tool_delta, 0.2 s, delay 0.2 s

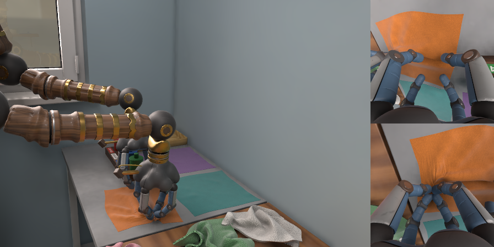R -78 544 838, -8 100 5, 44 -1 90, 8, tips 0 -15 176, 12 -1 174, -1 13 174, -12 1 174. L -142 517 983, 13 94 -31, -88 26 39, 63, tips 0 41 179, 41 0 179, 0 -41 179, -41 0 179. Base. Camera 1341, 1 30 96, 100 -3 0

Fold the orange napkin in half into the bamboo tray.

R501500491500500500503t500499501i502501501m501502501r498499501 L500500500500500500499t500500500i500500500m500500500r500500500 B500500500
